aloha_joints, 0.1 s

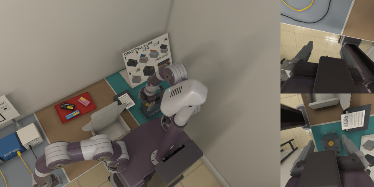R joints 7 -14 61 111 24 25 -120, 294 -178 1008, 0 17 -99, 100 1 1, 94. L joints 72 25 38 95 0 22 -72, 173 529 950, 0 0 -100, 0 -100 0, 94. Torso joints 804. Base. Camera -216 364 2284, 39 -37 -84, -59 -81 9
[1.249, 0.431, 0.669, 1.656, -0.001, 0.386, -1.248, 1.00, 0.122, -0.246, 1.058, 1.944, 0.419, 0.435, -2.086, 1.00, 0.804, 0.000, 0.000, 0.000]

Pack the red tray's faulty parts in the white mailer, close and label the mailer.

[1.220, 0.409, 0.685, 1.686, -0.002, 0.364, -1.219, 1.00, 0.122, -0.245, 1.058, 1.943, 0.419, 0.436, -2.086, 1.00, 0.804, 0.000, 0.000, 0.000]
